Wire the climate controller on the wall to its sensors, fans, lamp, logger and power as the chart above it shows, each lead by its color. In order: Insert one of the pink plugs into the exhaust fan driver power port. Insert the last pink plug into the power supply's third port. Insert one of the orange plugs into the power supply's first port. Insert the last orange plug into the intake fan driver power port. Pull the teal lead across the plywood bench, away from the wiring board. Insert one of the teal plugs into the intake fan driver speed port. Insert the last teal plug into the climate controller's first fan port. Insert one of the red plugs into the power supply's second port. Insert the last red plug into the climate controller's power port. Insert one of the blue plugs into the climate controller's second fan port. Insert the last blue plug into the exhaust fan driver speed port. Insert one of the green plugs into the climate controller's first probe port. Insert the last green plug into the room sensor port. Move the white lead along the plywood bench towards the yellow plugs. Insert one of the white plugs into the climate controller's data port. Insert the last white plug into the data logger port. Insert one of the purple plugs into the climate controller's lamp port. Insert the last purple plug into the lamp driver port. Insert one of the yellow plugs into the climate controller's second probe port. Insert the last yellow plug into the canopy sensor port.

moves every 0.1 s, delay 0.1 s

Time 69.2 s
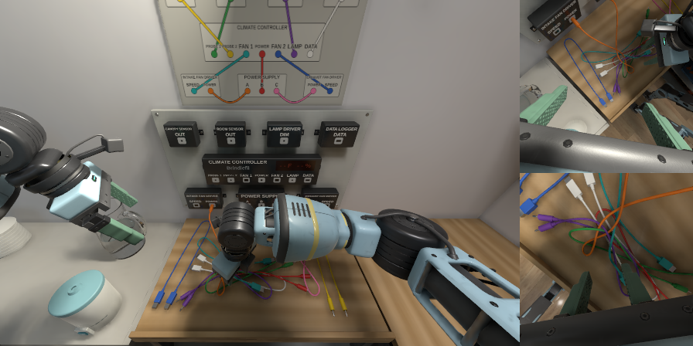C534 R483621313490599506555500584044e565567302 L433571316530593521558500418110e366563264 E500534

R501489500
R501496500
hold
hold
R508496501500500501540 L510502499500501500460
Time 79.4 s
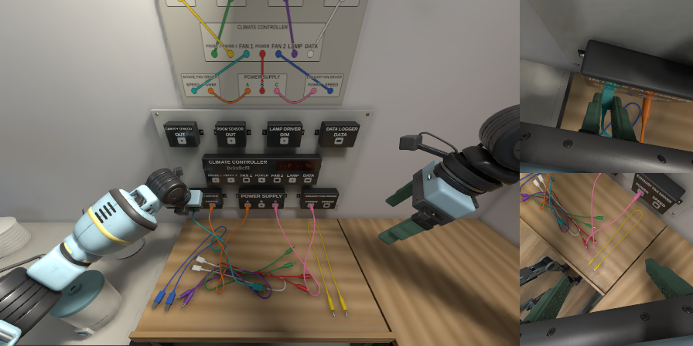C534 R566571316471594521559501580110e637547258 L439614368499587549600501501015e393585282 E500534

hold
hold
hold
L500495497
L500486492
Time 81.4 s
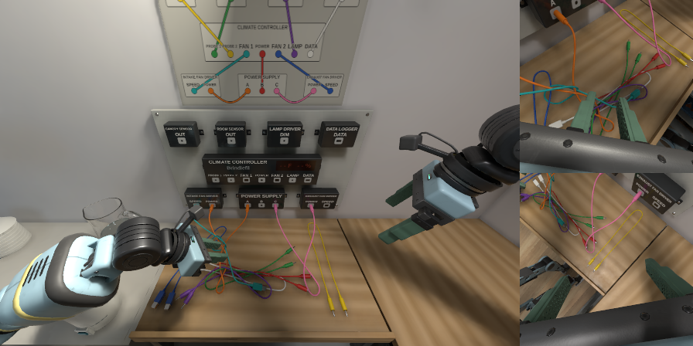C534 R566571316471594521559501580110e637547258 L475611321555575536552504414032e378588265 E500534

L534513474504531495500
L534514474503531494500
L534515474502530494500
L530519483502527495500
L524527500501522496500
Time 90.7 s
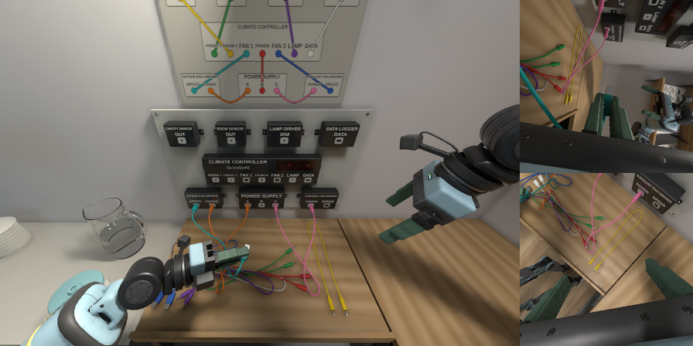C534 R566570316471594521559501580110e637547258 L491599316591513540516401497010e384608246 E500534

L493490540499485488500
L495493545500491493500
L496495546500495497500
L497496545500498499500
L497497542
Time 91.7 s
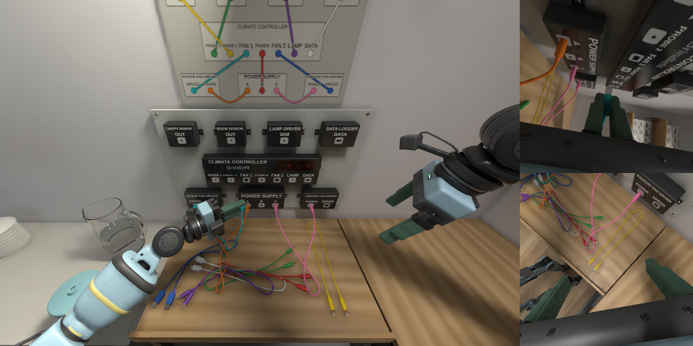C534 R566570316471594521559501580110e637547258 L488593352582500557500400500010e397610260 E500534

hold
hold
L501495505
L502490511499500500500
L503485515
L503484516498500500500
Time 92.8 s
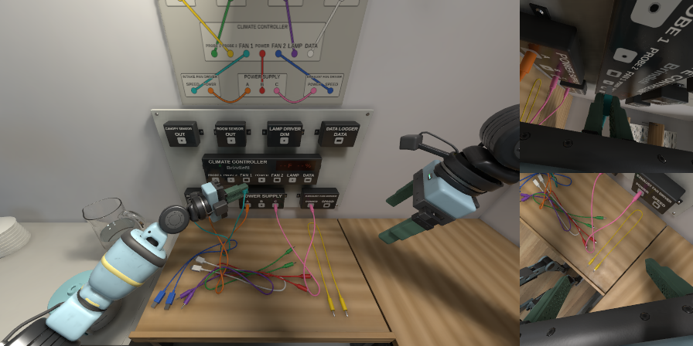C534 R566570316471594521559501580110e637547258 L489585362582501557500400502010e402605270 E500534

L500499502
hold
L500500500
hold
L500501502499500501500
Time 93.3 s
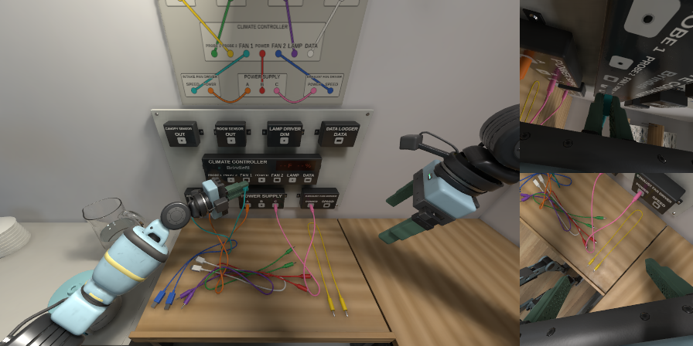C534 R566570316471594521559501580110e637547258 L489584364582501557500400502010e402605271 E500534

L499500505
L499500508
L500500509
L500500509
L500500509
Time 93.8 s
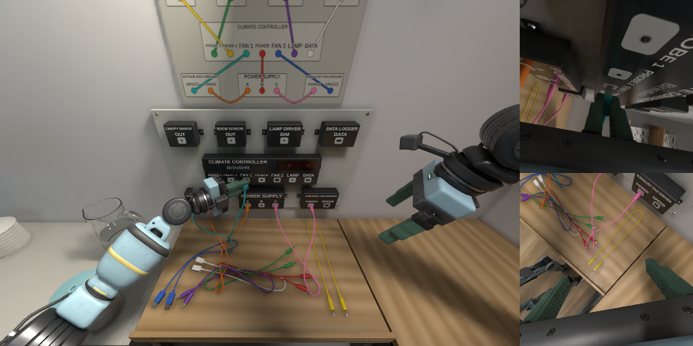C534 R566570316471594521559501580110e637547258 L489584367582502557501400503010e404604273 E500534

L500501508
hold
hold
hold
L500501508
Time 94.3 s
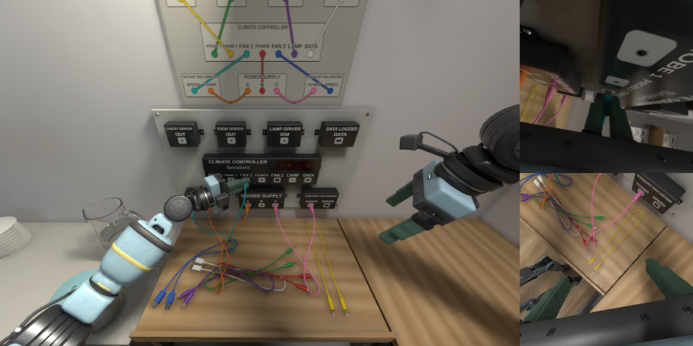C534 R566570316471594521559500580110e637547258 L489584369582502557501400502010e405604274 E500534

L500501512501500500500
L500501512
hold
L500501506499498500500
L500500503498498500500
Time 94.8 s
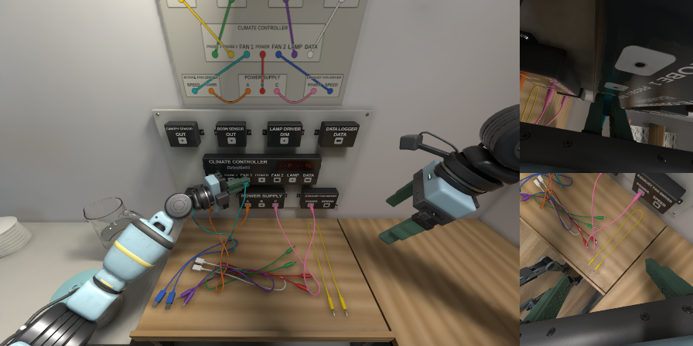C533 R566570316471594521559500580110e637547259 L490584370583501555501400501010e407604275 E500534

L500500501
L500500500
L500500499
hold
hold
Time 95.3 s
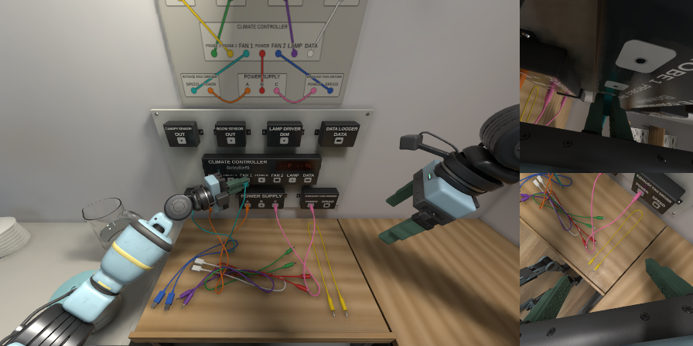C534 R566570316471594521559501580110e637547258 L489584369582502557501400502010e405604274 E500534

L500500502
L500500505
L500500508
L500501510
L500501511503499500500
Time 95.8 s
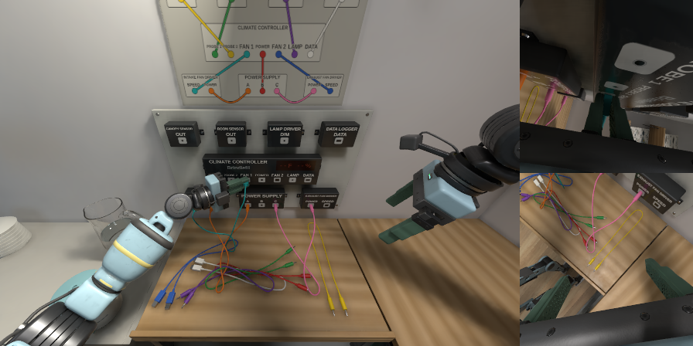C533 R566570316471594521559500580110e637547259 L490584370583502556501400502010e406603276 E500534

L500501511506498500500
L500501510503495499500
L501500510498493500500
L500500510492497500500e494488508
L500499510490502500500e497487511
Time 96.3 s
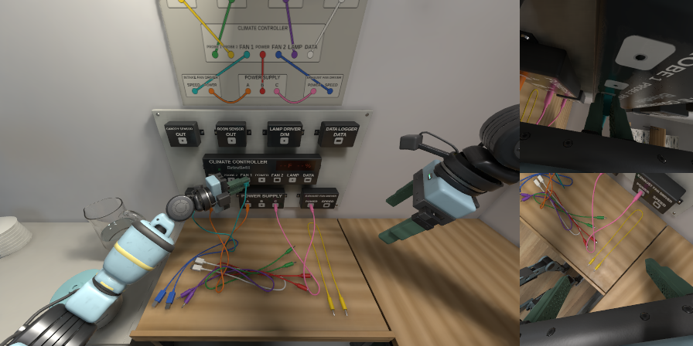C533 R566570316471594521559500580110e637547259 L490584370581502558501400501010e406604275 E500534

L500500511494504500500e502492509
L500501511501503499500e507498506
L500501512504499499500
L500501511504494499500
hold
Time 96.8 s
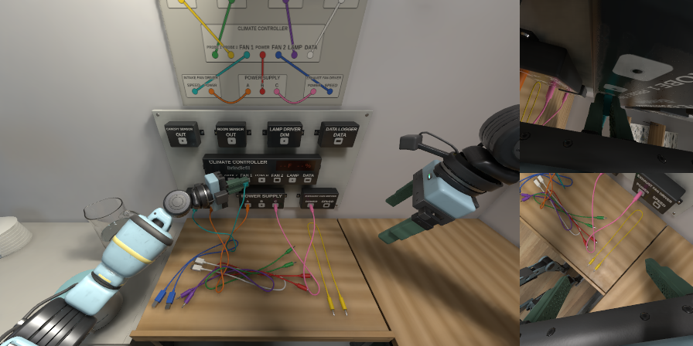C533 R566570316471593521559500580110e637547259 L489584370585503553501400504010e406602277 E500534

L500501511501496500500
hold
hold
L500501507
L500501504
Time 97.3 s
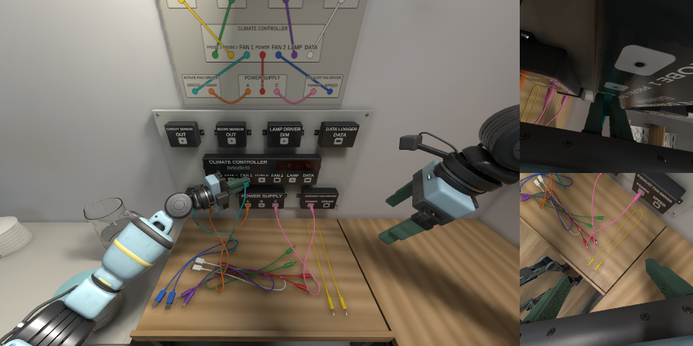C533 R566570316471594521559500580110e637547259 L490584370583502555501400502010e406603276 E500534

L500501501499498500500
L500500498
L500500497499500500500
hold
hold
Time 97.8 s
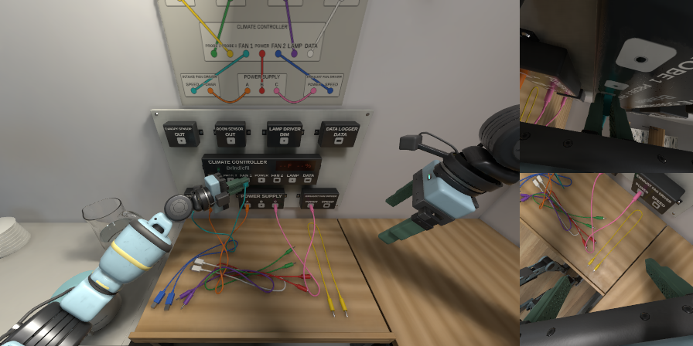C534 R566571316471594520559501580110e637547258 L489584369582502557501400503010e404603274 E500534

L500500502
L500500506
L500500507
L500500506
L500500503
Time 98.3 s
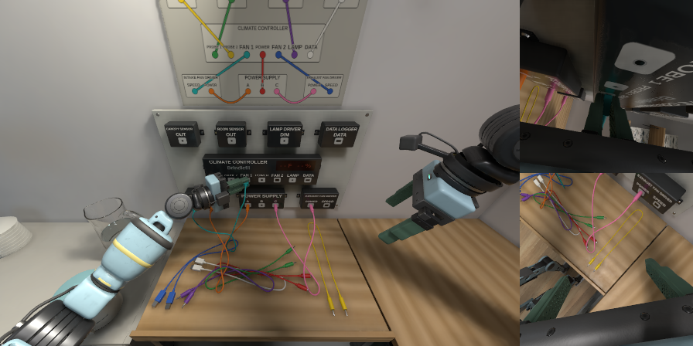C533 R566570316471594521559500580110e637547259 L490584370583502556501400503010e405603276 E500534

L500501500500499500513
hold
L500500500
hold
L499499499
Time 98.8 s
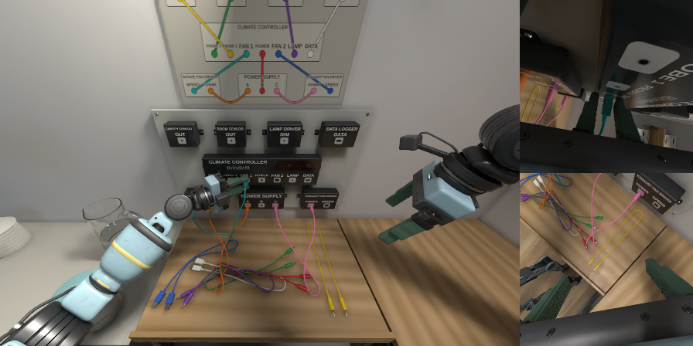C534 R566571316471594521559501580110e637547258 L489585369583502556501400503023e405603275 E500534

L491500493
L482500486
L477498477
L478497468e468499475
L484494456
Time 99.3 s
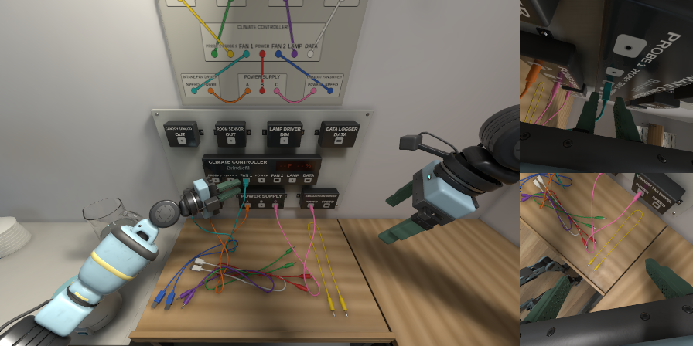C534 R566571316471594521559501580110e637547258 L482584362582503557501400503023e398603269 E500534

L492492445
L496490439
L499491437500502500506
L504496437501506504500
L509502440503511509500
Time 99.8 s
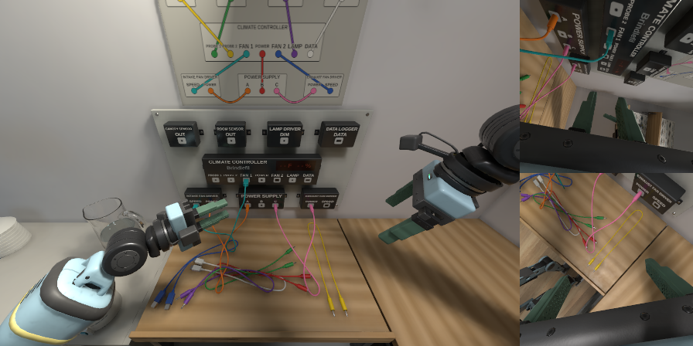C534 R566571316471594521559501580110e637547258 L478580332583503556502400503029e381603251 E500534

L516510451504517515500
L521518464505521519500
L523521474507523520500
L523522478509524520500
L522522479511524519500
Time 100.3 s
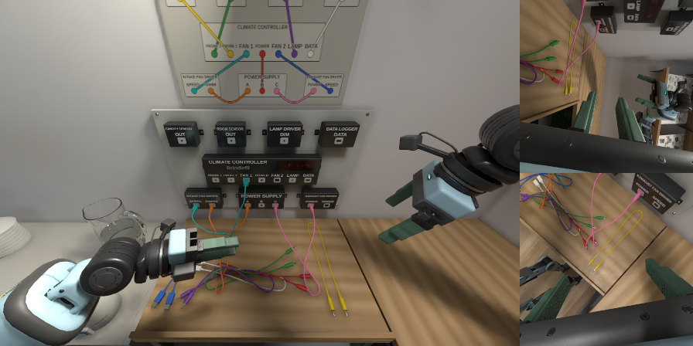C534 R566571316471594521559501580110e637547258 L487588310593526527530406488029e374594252 E500534

L521522480513524517500
L521523483516523515500
L521523486518523513500
L520524490518523511500
L520525494519522510500
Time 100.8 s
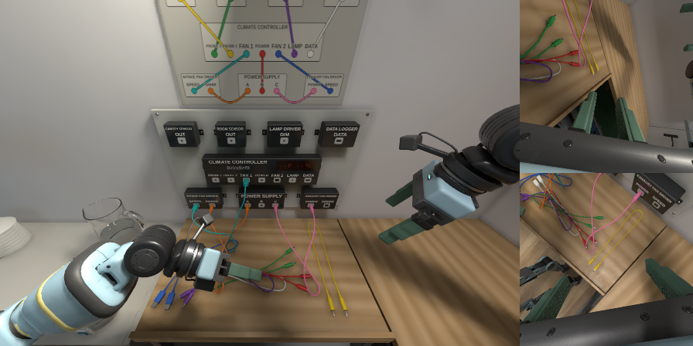C534 R566571316471594521559501580110e637547258 L499600301587549498541426447029e384594266 E500534

L520526498520522509500
L520527503521522508500
L520528507521522507500
L520529511521522507500
L520531516522522506500
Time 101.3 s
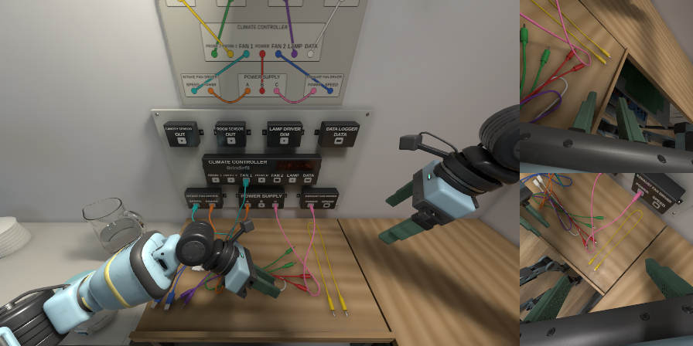C534 R566571316471594521559501580110e637547258 L509615302575564486519458411029e398596277 E500534

L520532519522522504500
L519531522521521503500
L517529522519519503500
L513523519515515502500
L509516514510510501500
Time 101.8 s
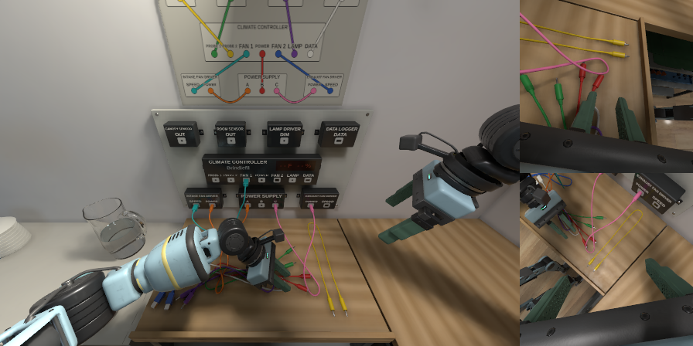C534 R566571316471594521559501580110e637547258 L519631312564575484483494402029e414596285 E500534

L504507508506504500500
L501502502502501500500
hold
hold
L507503499500500499493
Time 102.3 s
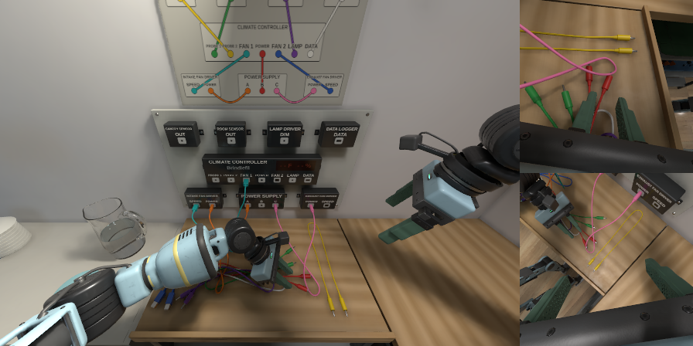C534 R566570316471594521559501580110e637547258 L521634315563576485477500403029e418596287 E500534

L513508498
L518511496500500499500
L518511496500501498500
L515512497
L510511498
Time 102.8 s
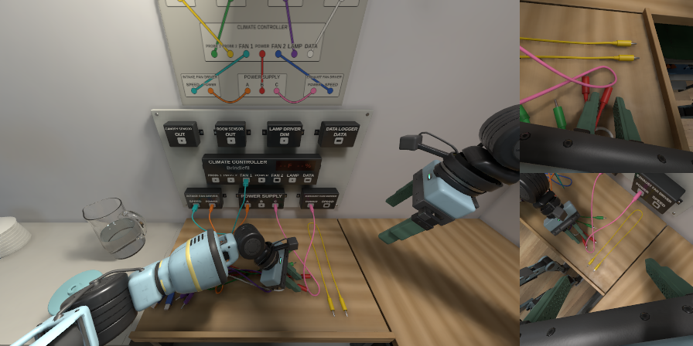C534 R566571316471594521559501580110e637547258 L528638314565575485476501403022e424598286 E500534

L508509499
L506509499
hold
hold
hold
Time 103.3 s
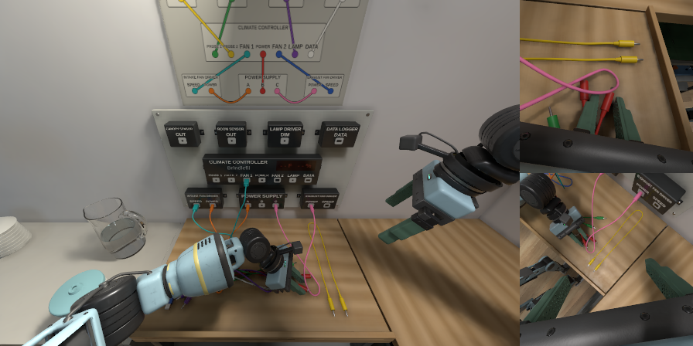C534 R566571316471594521559500580110e637547258 L531641314565574484476501403022e428600286 E500534

hold
L502503498
L503501499500500500478
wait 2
L500500499
L498499500
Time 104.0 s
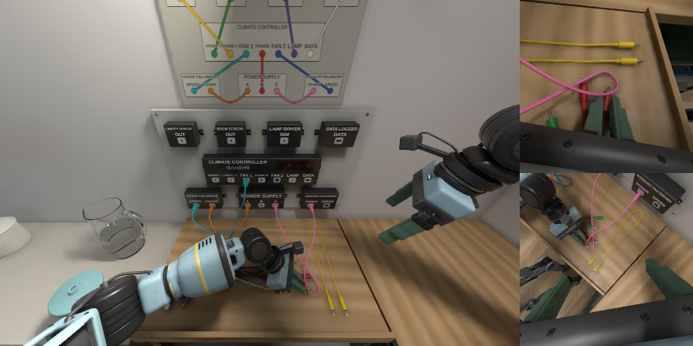C534 R566571316471594521559501580110e637547258 L532641313565574484476501403011e428600285 E500534

L492494502
L485487504
L477481505
L474477505
L477472495e474488503
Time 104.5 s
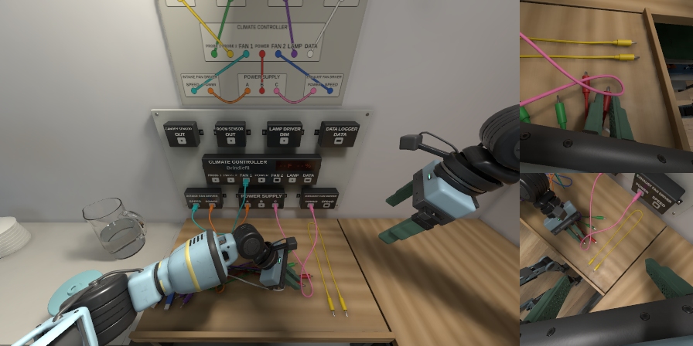C534 R566570316471594521559501580110e637547258 L526637314565574485476501403010e422598286 E500534

L483468483499499500500
L490465473499495500500
L496465469500490500500
L497475484500482500500
L496487503499474500500
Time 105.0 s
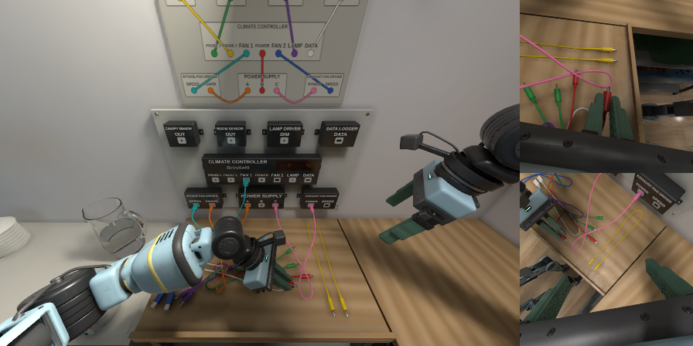C534 R566570316471594521559501580110e637547258 L518619305566575490484501401011e410593286 E500534

L495495515499471500500
L495498519499470500500
L494498519499469500500
L494498519500469501500
L493498519500470501500
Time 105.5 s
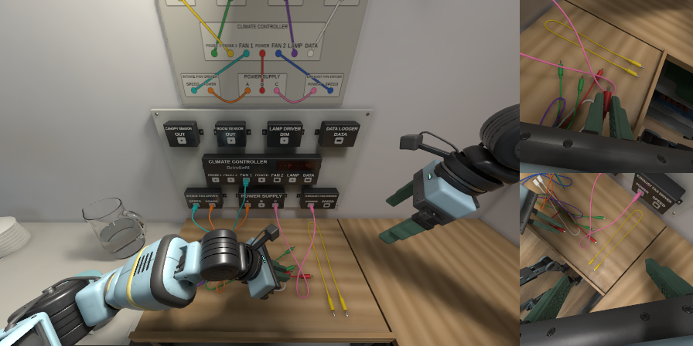C534 R566570316471594521559501580110e637547258 L515615311562575523536500407010e409597282 E500534

L492499518500470500500
L492499517500469500500
L491499517499469500500
L491498517499470501500
L491499518499470501500e527503503
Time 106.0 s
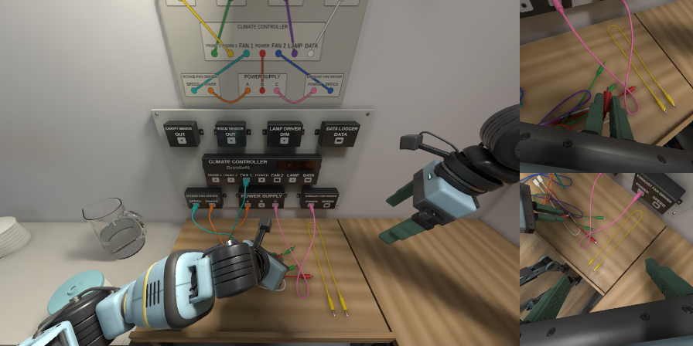C534 R566570316471594521559501580110e637547258 L511614321540575553580500440010e419603281 E500534

L491499521500470501500e528500505
L490498526500471500500e527498505
L491498533499476500500e523494507
L492498540500482500500e518490510
L494499543500489500500e511488511
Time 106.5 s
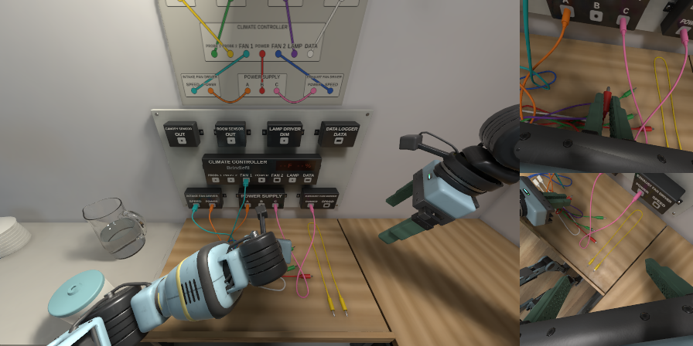C534 R566570316471594521559500580110e637547258 L506613334508576565599500489011e432603283 E500534

L496499541500495500500
L498498534
L498499524
L499499513
hold
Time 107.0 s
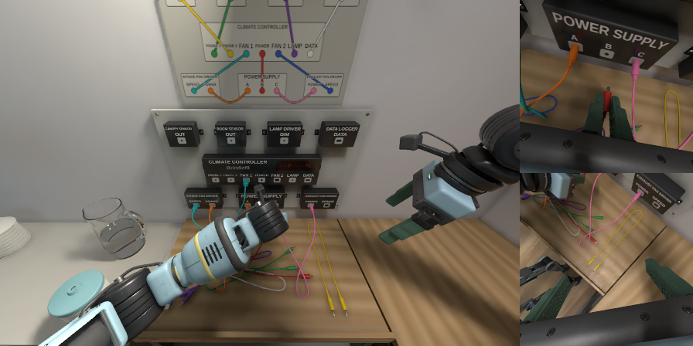C534 R566570316471594521559501580110e637547258 L503613353500576565600500500010e437597288 E500534

hold
hold
L497501508501500500500
L494501516503500500500
L493501520504500500500
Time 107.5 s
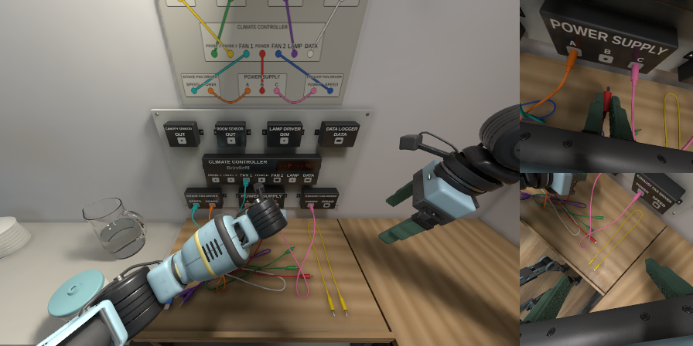C534 R566570316471594521559501580110e637547258 L504613354501576565600500499010e437597288 E500534

L495500519503500500500
L497500516
L499500513501500500500
L499500510
L500499508
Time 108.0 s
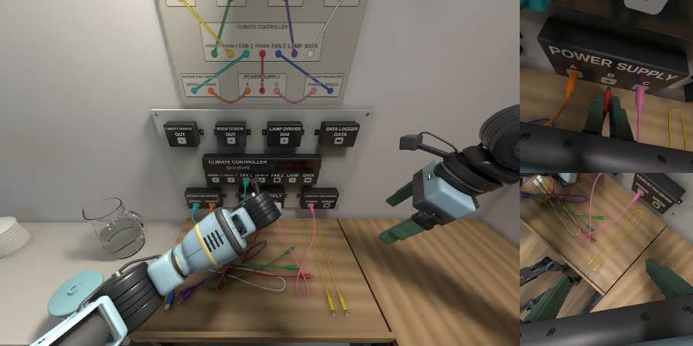C534 R566570316471594521559501580110e637547258 L501613365500573569600500500010e436595290 E500534

L500499508
L501499508
L501499506
hold
hold
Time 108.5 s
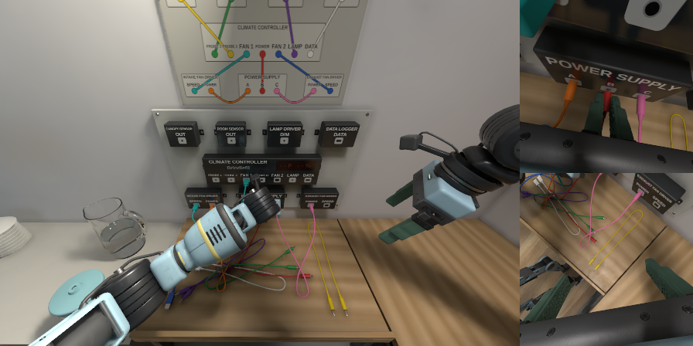C534 R566570316471594521559500580110e637547258 L501613368500573568600500500010e437594291 E500534

L501499508
L501500511502500500500
L501500511503500499500
hold
L500500504502501499500
L500499502501501500500e496498502
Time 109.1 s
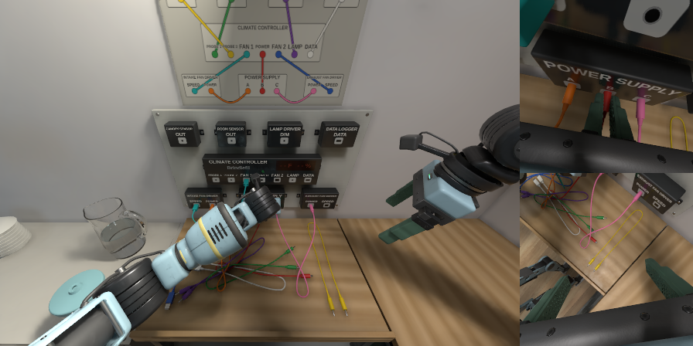C533 R566570316471594521559500580110e637547259 L501613369500573568600500500010e438593291 E500534

L501499500
L501499498
hold
L501499498
hold
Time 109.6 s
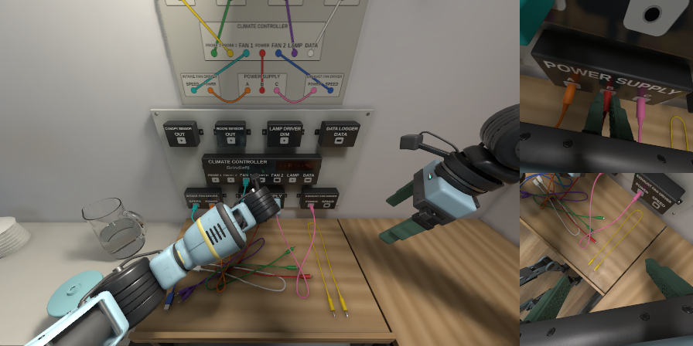C534 R566570315471594521559501580110e637547258 L500613368500572569600500500010e437593291 E500534

hold
L501499498500500500513
hold
hold
hold
L499497495
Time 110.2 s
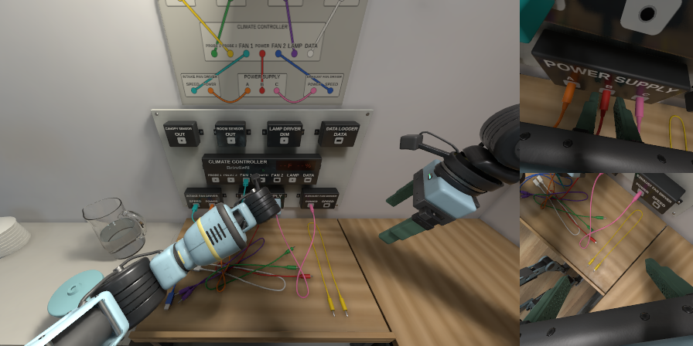C534 R566570316471594521559501580110e637547258 L501613368500572569600500500023e437593291 E500534

L499489488
L500481480
L500478472
L500479461
L499482450e493507495
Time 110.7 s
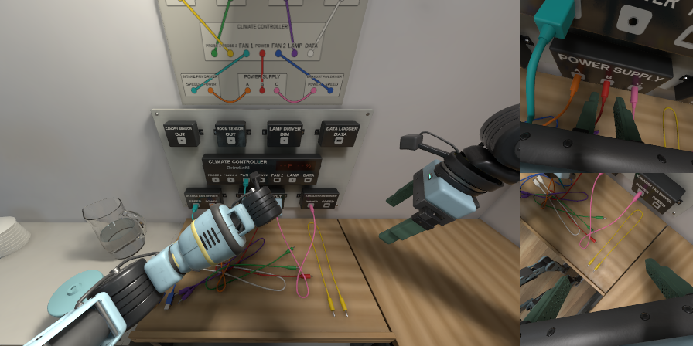C534 R566570316471594521559501580110e637547258 L501606360500572569600500500023e435594290 E500534

L499485442e495508494
L500486439499500500500e500509493
L504489439499504500503e501506495
L511492441499512500500e493493505
L517500451499520501500e486487509
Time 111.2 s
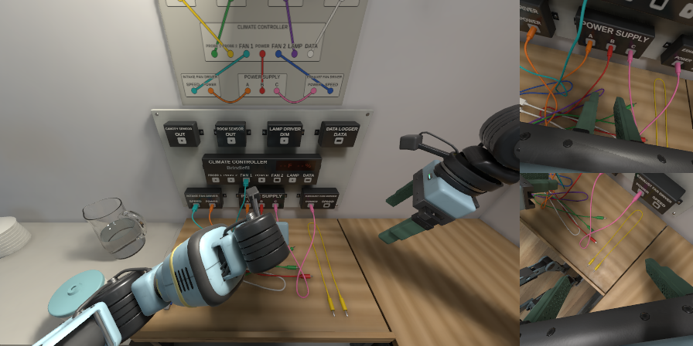C534 R566570316471594521559501580110e637547258 L501598330503572569600499497026e434598287 E500534

L521507468499527501500e483492504
L525512481499531501500e482499499
L527514487499533501500e482500497
L527514489499533500500e483499498
L526514488499533500500
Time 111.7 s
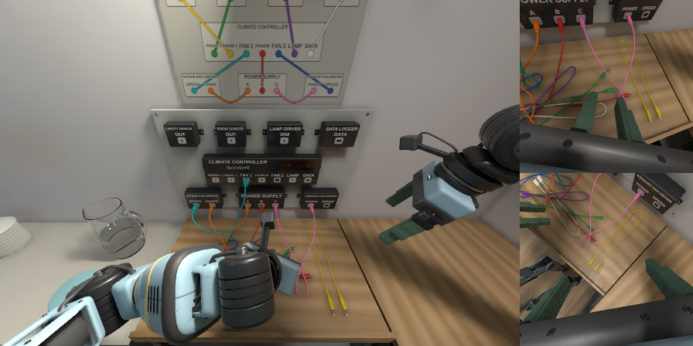C534 R566571316471594521559501580110e637547258 L513601313533573559587501451026e425595289 E500534

L526514488499533501500
L525513488499533501500
L525514488499532500500
L524515489500532500500
L522521497500531500500
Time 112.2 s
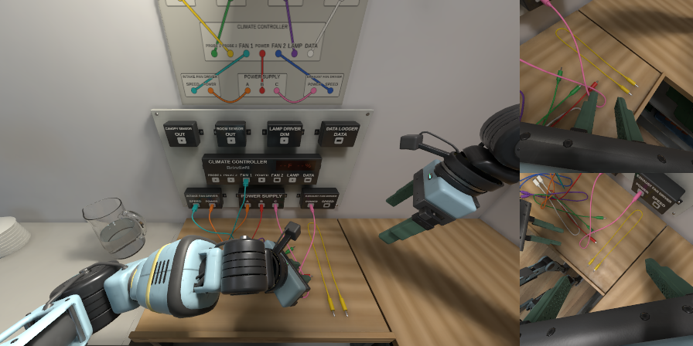C534 R566570316471594521559501580110e637547258 L526609307559575529544500410026e420592289 E500534

L519529509500528500500
L515534522500521500500
L509534531500512500500
L503530532500505500500
L500523525
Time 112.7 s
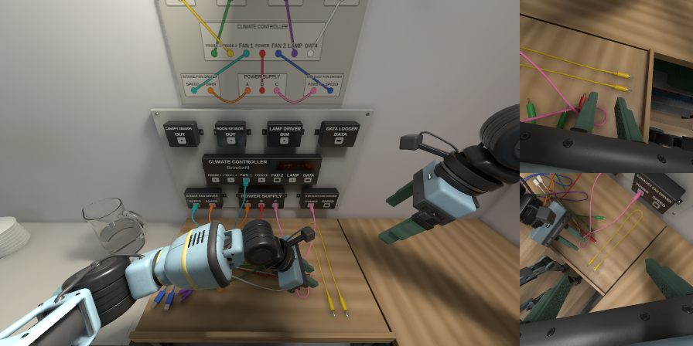C534 R566570316471594521559501580110e637547258 L535623313565576502502500400026e425591291 E500534

L500514516
L500506507
hold
hold
L502500500500500505500
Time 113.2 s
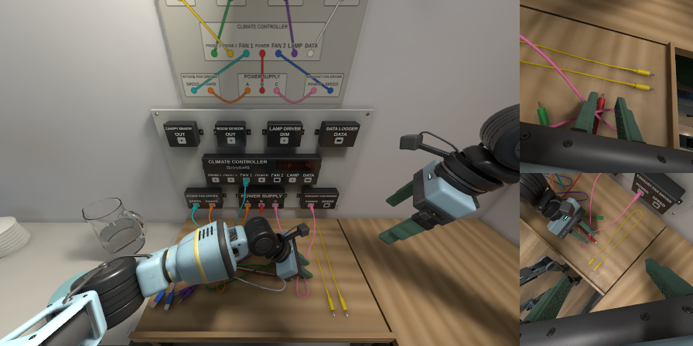C534 R566570316471594521559501580110e637547258 L535630320565576501501500400026e428592291 E500534

L505500500500500511500
L508499500500500518500
L509500500500500523500
L510498500500500526500
L509498500500500525500
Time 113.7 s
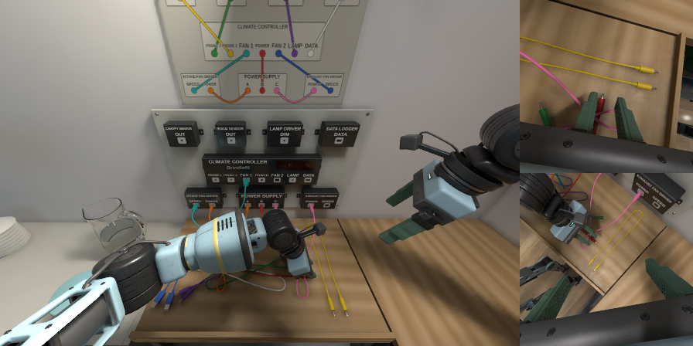C534 R566570316471594521559501580110e637547258 L537630320550587501501500400026e440584296 E500534

L507497500500500519500
L504498500500500513500
L501499500500500507500
hold
hold
